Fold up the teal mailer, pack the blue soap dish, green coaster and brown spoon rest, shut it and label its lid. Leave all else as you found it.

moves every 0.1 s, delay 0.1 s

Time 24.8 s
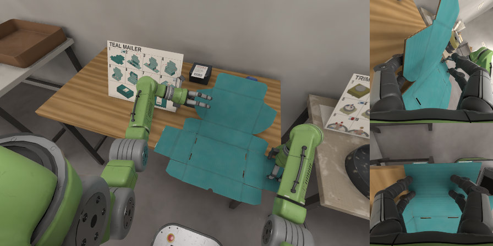C553 R594681331500600500469500405075t518455647i518547647m482547647r482455647e563636263 L519644390593537499528429436079t518548647i518452647m482452647r482548646e458620314

Ri500494500m500493500r500496500 L483474449525526500500
L478478440528530499500e494504477
L475489438527529498500e494505474
Rm500493501r500496501e498506495 L475501440525528497500m500503500
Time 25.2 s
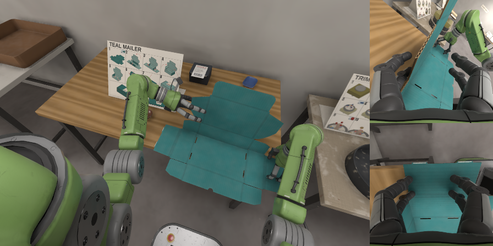C553 R594682331500600500469500405074t518455647i518546646m482546646r482454646e563636263 L510636366589541480498460409079t518548647i518452647m482451647r482548646e455623303

Rr500497501e498508496 L476513445523526496500m500503499e496494470
Rm500493501e498508496 L478523452521524495500m500504499e497483471
L482528459519521495500
L485531466517519496500m500504500
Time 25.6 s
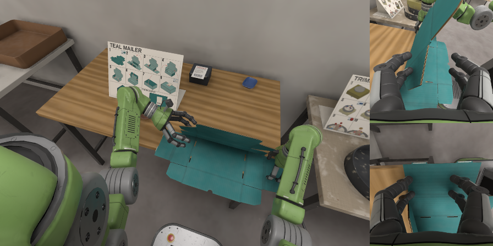C553 R594683331500600500469500405074t518455647i518545646m482546646r482454646e563639264 L500645345583545466466492406080t518548647i518452647m482452646r482548646e454620290

Ri500495501 L487531473514517496500
L489528479512514496500
L492524486509511497500
L495519491507509498500
